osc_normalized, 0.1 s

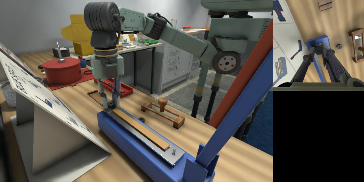R 777 -109 909, 0 0 -100, -97 25 0, 22. Base. Camera 979 268 1161, -57 -69 -46, -77 64 0

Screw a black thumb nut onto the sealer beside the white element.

[0.000, 0.000, 0.000, -0.002, 0.000, -0.063, 0.70, 0.000, 0.000, 0.000]
